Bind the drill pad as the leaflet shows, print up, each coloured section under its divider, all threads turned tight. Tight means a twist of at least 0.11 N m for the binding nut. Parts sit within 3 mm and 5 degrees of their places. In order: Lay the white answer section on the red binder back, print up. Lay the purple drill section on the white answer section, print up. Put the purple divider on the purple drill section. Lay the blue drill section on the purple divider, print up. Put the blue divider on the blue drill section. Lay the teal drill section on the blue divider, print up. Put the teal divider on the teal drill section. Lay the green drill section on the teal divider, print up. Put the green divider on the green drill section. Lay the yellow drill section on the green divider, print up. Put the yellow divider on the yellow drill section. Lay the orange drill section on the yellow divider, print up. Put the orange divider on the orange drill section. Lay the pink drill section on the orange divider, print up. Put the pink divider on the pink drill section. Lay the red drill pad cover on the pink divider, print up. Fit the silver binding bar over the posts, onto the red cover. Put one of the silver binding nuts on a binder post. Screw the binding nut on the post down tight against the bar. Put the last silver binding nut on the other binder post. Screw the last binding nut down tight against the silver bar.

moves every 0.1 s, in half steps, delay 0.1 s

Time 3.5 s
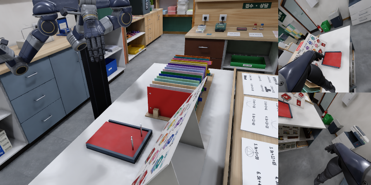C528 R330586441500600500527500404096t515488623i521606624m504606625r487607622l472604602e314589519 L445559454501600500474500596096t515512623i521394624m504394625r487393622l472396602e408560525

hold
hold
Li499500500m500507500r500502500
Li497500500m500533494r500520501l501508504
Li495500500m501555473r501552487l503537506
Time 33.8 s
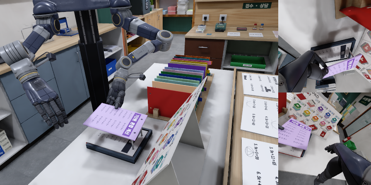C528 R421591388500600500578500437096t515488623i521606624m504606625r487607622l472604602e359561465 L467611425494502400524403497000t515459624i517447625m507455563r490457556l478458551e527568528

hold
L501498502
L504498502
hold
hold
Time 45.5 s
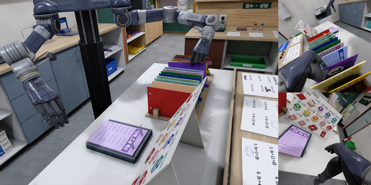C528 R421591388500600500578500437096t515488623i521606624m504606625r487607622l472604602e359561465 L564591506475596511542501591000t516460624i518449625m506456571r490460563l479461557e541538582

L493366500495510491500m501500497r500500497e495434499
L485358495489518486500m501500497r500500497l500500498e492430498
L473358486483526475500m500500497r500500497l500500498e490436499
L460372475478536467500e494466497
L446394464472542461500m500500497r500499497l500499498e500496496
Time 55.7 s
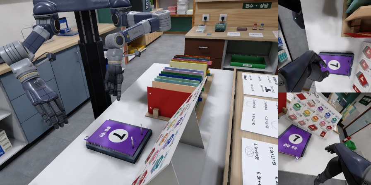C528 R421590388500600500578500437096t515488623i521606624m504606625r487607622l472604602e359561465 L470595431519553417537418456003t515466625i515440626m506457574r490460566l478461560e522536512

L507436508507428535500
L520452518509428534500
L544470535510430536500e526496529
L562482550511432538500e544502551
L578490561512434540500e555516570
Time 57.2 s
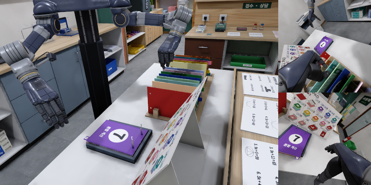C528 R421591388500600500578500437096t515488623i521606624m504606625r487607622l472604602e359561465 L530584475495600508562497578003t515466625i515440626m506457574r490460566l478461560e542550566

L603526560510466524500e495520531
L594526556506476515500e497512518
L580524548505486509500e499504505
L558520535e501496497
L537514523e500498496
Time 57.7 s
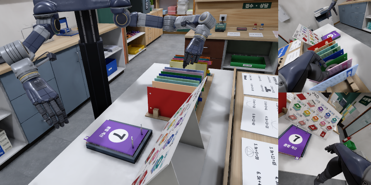C528 R421591388500600500578500437096t515488623i521606624m504606625r487607622l472604602e359561465 L554592490474596511541501591003t515466625i515440626m506457574r490460566l478461560e541553572

L516506511
L503502505500500500500
L499500503
hold
hold
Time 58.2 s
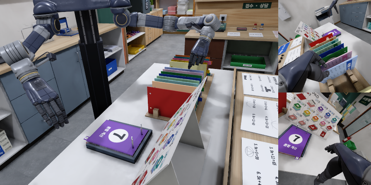C528 R421591388500600500578500437096t515488623i521606624m504606625r487607622l472604602e359561465 L558594492474596511541501591003t515466625i515440626m506457574r490460566l478461560e541554571

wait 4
L496498500
hold
hold
L497498502
hold
hold
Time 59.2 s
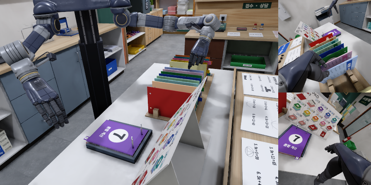C528 R421591388500600500578500437096t515488623i521606624m504606625r487607622l472604602e359561465 L558594492474596511541501591003t515466625i515440626m506457574r490460566l478461560e541554571

L497504502
L497512502501498497500
L498520504
L498526504
L497524502
L497516502
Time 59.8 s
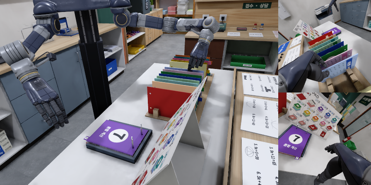C528 R421591388500600500578500437096t515488623i521606624m504606625r487607622l472604602e359561465 L558599492475596511541500591003t515466625i515440626m506457574r490460566l478461560e541557572

hold
hold
hold
L498498501t500494500i501506500
hold
Lt500494500i501506500
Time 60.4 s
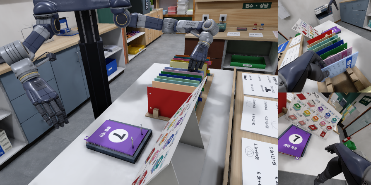C528 R421591388500600500578500437096t515488623i521606624m504606625r487607622l472604602e359561465 L558600492475596511541500591000t515464625i516442626m506457574r490460566l478461560e541557572

Lt500495500i500505500
L497494502t501488495i502512495m500500499r500500499l501500499
L497488502t503477490i504523489m500500497r500500497l501500497
L497466502t504470484i506529483
L497434502m500500497r500500497l501500497e510462494
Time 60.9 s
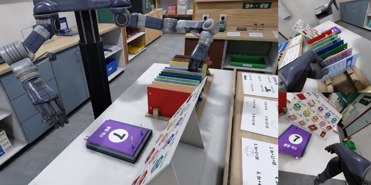C528 R421591388500600500578500437096t515488623i521606624m504606625r487607622l472604602e359561465 L558599492475596511541500591000t515459624i517446625m506457572r490460564l479461558e541556572

L497402502t503470485i505529484m500500497r500500497l501499497e510446497
L497380502m500500497r500500497e510438489
L496370500t504471485m500500497r500500497l500500498e508436482
Re504500500 L495368499500502500500m500500497r500500497l500500498e505430474
L490374494499508494500e502430468
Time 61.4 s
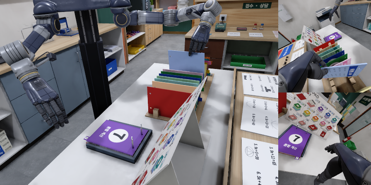C528 R421590388500600500578500437096t515488623i521606624m504606625r487607622l472604602e359561465 L558570492476596511541500591000t512458623i517447625m507456568r490460560l479461554e543539570

L481386488495514487500t508472486m500500497r500499498l500499498e500436468
L466408478491522480500e497446472
L454434469484532470500e494460482
L442458460479544461500m500499498r499499499l500499499
L432478452477550453500
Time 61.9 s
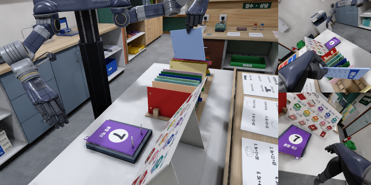C528 R421591388500600500578500437096t515488623i521606624m504606625r487607622l472604602e359561465 L551545486497600504559498581000t513458623i517446625m507456564r490459557l479460552e542527565

L425492444474554448500
L420500443473556446500t508472486r500499499e499498479
L419502445472558449500e499498479
L420502447472558449500e499502475
L420510447472556449500e500508472
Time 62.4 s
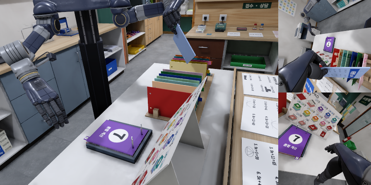C528 R421591388500600500578500437096t515488623i521606624m504606625r487607622l472604602e359561465 L532544469538588471587477544000t513458623i517446625m507455563r490458556l478459551e542526560

L423520448472556449500e500514472
L423534448472556449500e501522474
L422552451472556449500t509472486r500499499e501534469
L423570452471556450500e501544474
L426588453471556450500e500552477
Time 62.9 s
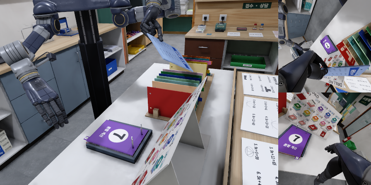C528 R421590388500600500578500437096t515488623i521606624m504606625r487607622l472604602e359561465 L512552453545552428581441508000t513458624i517446625m507455563r490458556l478459551e542533553

L426600453473556451500
L424608454473556451500
L423612452472556452500
L424614454474554455500
L427612455478546459500
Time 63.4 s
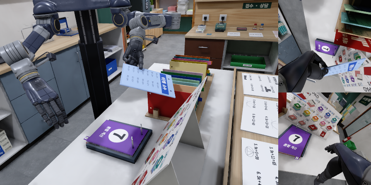C528 R421591388500600500578500437096t515488623i521606624m504606625r487607622l472604602e359561465 L490579438515514402546411494000t515459624i517446625m507455563r490457556l478459551e539550544

L428608457482536466500
L433600461488526475500
L444588468491518484500
L458570476495510491500
L472550484
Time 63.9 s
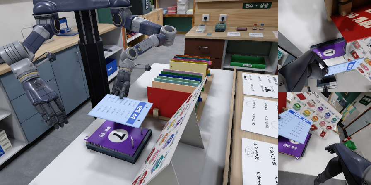C528 R421591388500600500578500437096t515488623i521606624m504606625r487607622l472604602e359561465 L470604427488500401521402498000t515459624i517446625m507455563r490457556l478459551e530567532

L485532490
L494516497
L500506500
hold
hold
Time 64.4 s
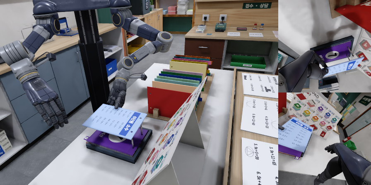C528 R421591388500600500578500437096t515488623i521606624m504606625r487607622l472604602e359561465 L467611425488500401521402498000t515459624i517446625m507455563r490457556l478459551e527570531

Lt509471485
L498498501
hold
hold
hold
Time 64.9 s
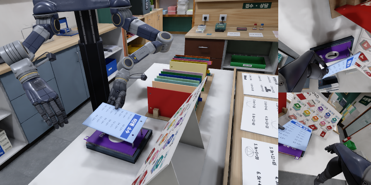C528 R421591388500600500578500437096t515488623i521606624m504606625r487607622l472604602e359561465 L467611425488500401521402497000t517459624i517446625m507455563r490457556l478459551e527570530

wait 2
L499500503498500497500
L499502503495502491500t506471485i506529484
L499506503493504488500
L500508504494504485500
L500508504494504485500
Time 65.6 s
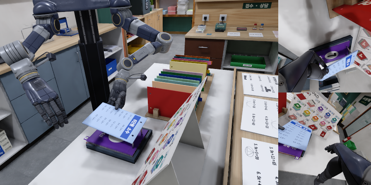C528 R421591388500600500578500437096t515488623i521606624m504606625r487607622l472604602e359561465 L467612425487497401514401501000t516459624i516447625m507455563r490457556l478459551e526572531

L499504503494504490500
hold
L499498503499500498500
hold
hold
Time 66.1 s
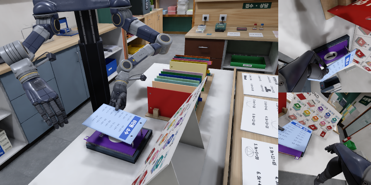C528 R421591388500600500578500437096t515488623i521606624m504606625r487607622l472604602e359561465 L467613425484496401508400503000t517459624i516447625m507455563r490457556l478459551e526573531

hold
hold
hold
Lt505471485
hold
L501500502
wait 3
L501506502496500493500
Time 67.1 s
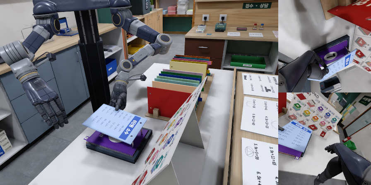C528 R421591388500600500578500437096t515488623i521606624m504606625r487607622l472604602e359561465 L467613425484496401508400503000t516459624i516447625m507455563r490457556l478459551e526573531

L501512502493500488500
L499510503493500488500
hold
L500500500498500497500t504471486
L500500500
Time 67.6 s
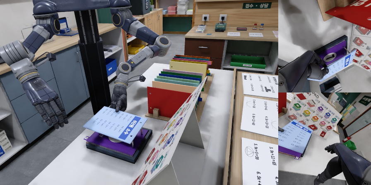C528 R421591388500600500578500437096t515488623i521606624m504606625r487607622l472604602e359561465 L468615425484493402500400507000t516459624i516447625m507455563r490457556l478459551e524577532

L499506503
L499512503
L501516502501500502500
L499518503503502501500
L499520503504500500500
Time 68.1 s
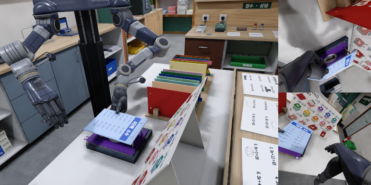C528 R421591388500600500578500437096t515488623i521606624m504606625r487607622l472604602e359561465 L468618425484493402500400507000t515460624i516447625m507455563r490457556l478459551e523578532

L499520503506500499500
L498518501506500499500
L500514500504500500500
L501510502503500501500
L501506502503500501500
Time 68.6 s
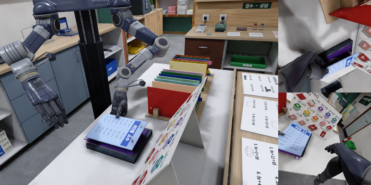C528 R421591388500600500578500437096t515488623i521606624m504606625r487607622l472604602e359561465 L468623425484499401499400502000t515460624i516447625m507455563r490457556l478459551e523578531

hold
hold
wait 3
Lt503484494i503515493
L500498500504502500500t499500500i500501500
L499498498520504495500t500501500i500498500
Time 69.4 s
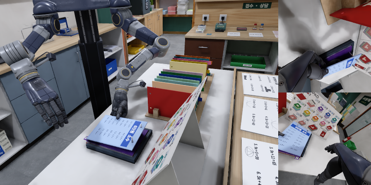C528 R421591388500600500578500437096t515488623i521606624m504606625r487607622l472604602e359561465 L468624425483500401500400500000t515460624i517447625m507455563r490457556l478459551e523576529

L501500497538506489500t500503500i499498500e503398426
L501498495547508486500t501503500i500497500e490402427
L501498497552510486500t501505500i499496500m500500502r500501502l500501502e476422435
L498498501547510489500i499495500m500503504r500502506l501503503
L500498507539508491500m500501507r500501504l500502505
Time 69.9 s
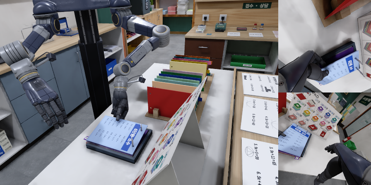C528 R421591388500600500578500437096t515488623i521606624m504606625r487607622l472604602e359561465 L468626424479538410488407464002t515465624i516441626m507456564r490458557l478459552e520554513

L503496517525504495500m500500504r500501503
L509496527m500500503r500501505l500500502
L512486532502498499500m500500502l501500502
L512468528498494501500i500501499r500500504e522476517
L506436518494488506500i500502500m500500502l501500502e521464516
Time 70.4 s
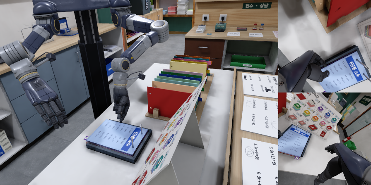C528 R421591388500600500578500437096t515488623i521606624m504606625r487607622l472604602e359561465 L470624430479551417484414451004t515467624i515438626m507457570r490460565l479461557e522549514

L499410510492478510500m499500502l500500502
L496394505489464516500m499500502
L493392504484452521500m500500502
L492402502483440526500m500499502e502470499
L491418501481432530500
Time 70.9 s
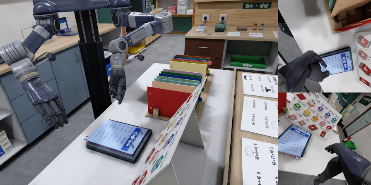C528 R421591388500600500578500437096t515488623i521606624m504606625r487607622l472604602e359561465 L470598432501540409511409460003t515467624i515440626m506457573r490460566l479461559e526539517

L490444499480428533500
L490468499481426534500
L490484499485426537500
L494494497488428539500
L500498500493430539500e475524477
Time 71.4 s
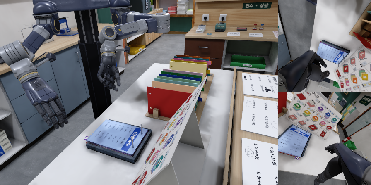C528 R421591388500600500578500437096t515488623i521606624m504606625r487607622l472604602e359561465 L470587431549535420556417498003t515467624i515440626m506456574r490460566l479461559e520544511

L510496506497434541500
L533494517500438544500
L564494530503442545500
L591494540507446547500e548526558
L607494548511450549500e557528578
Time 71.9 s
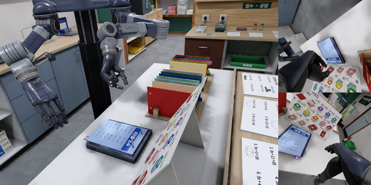C528 R420591388500600500578500437096t515488623i521606624m504606625r487607622l472604602e359561465 L480587436567560457574444537004t515467624i515440626m506456574r490460566l479461559e525550517

L615492553512452551500e553532587
L618494554513454553500e543538589
L618494554514456555500e534534585
L619494556515458556500e523530575
L620496555516458558500e514526564
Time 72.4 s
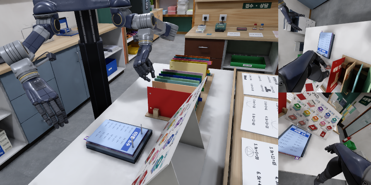C528 R421591388500600500578500437096t515488623i521606624m504606625r487607622l472604602e359561465 L511587451539592492572475565004t515467624i515440626m506456574r490460566l479461559e536559540

L620498555516458558500e509518550
L617498557513462553500e508508537
L611498555511464547500e506500526
L593498547511470538500e504494511
L568500537510478529500e504488502
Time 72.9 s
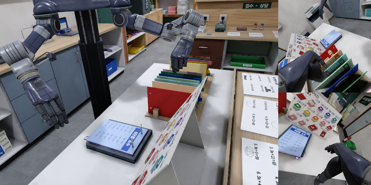C528 R421591388500600500578500437096t515488623i521606624m504606625r487607622l472604602e359561465 L541587467489599509550497586004t515467624i515440626m506456574r490460566l479461559e538562551

L538508522506486518500
L517516509503490510500
L502524503
L499528503
L498520501
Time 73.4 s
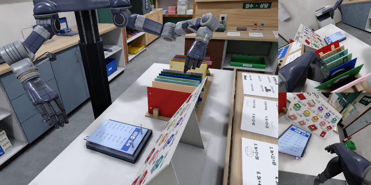C528 R421591388500600500578500437096t515488623i521606624m504606625r487607622l472604602e359561465 L548591471475596512541500591004t515467624i515440626m506456574r490460566l479461559e538563551

hold
L497500502
L497498502
hold
hold
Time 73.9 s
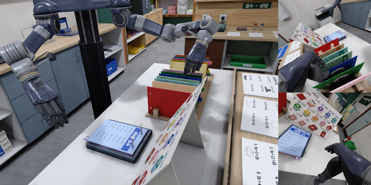C528 R421591388500600500578500437096t515488623i521606624m504606625r487607622l472604602e359561465 L549593470475596512541500591004t515467624i515440626m506456574r490460566l479461559e538564551

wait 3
L497498502
hold
L497498502
hold
hold
L497504502
L497512502
L498522504501498502500
L498528504
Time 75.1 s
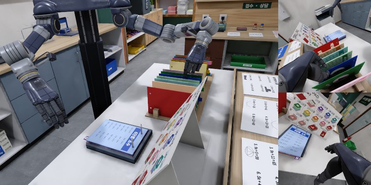C528 R421591388500600500578500437096t515488623i521606624m504606625r487607622l472604602e359561465 L548595471475596512541500591004t515467624i515440626m506456574r490460566l479461559e537565552

L498524504
L497516502
L497508502
hold
hold
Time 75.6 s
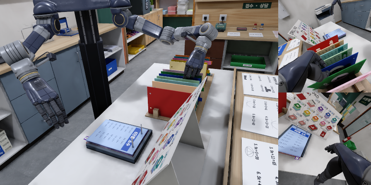C528 R421591388500600500578500437096t515488623i521606624m504606625r487607622l472604602e359561465 L548600471474596512541500591004t515467624i515440626m506456574r490460566l479461559e536568552

Lt500496500i501505500
Lt500495500i501506500
Lt500495500i501506500
Lt500495500i501506500
Lt500495500
L498488501t500499499i500503499
